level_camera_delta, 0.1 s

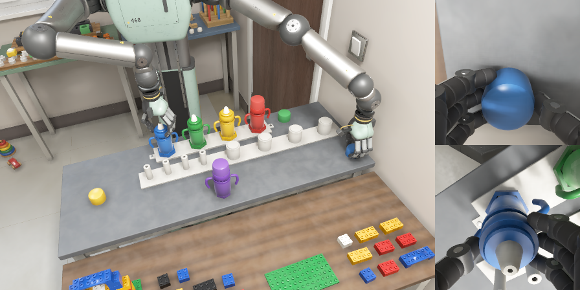R -275 804 972, 2 100 0, 99 -2 -17, 52, tips 0 -34 145, 23 28 146, 0 36 147, -23 27 146. L 446 907 912, 0 100 1, -26 -1 97, 43, tips 0 32 143, 23 -19 145, 0 -29 147, -23 -22 146. Base. Camera 933, -5 68 73, 100 7 0

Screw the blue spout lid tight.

R502501502500553500485t500525493i500492498m500481496r500492498 L500500500500500500485t500457479i500521491m500535486r500527488 B500500500
